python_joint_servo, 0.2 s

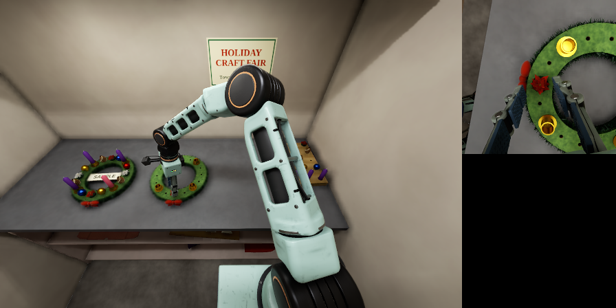R joints -13 51 40 93 -29 44 -59, 417 389 89, -9 16 -98, 87 49 0, 49. Torso joints 388. Base. Camera 1 135 726, 70 0 -72, -1 -100 0
arm.servo_j([-0.218, 0.897, 0.695, 1.629, -0.501, 0.775, -1.025])
arm.gripper.move(0.049)
torso.move(0.388)
base.move(0.000, 0.000, 0.000)

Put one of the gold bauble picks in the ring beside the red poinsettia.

arm.servo_j([-0.144, 0.816, 0.724, 1.673, -0.460, 0.816, -1.043])
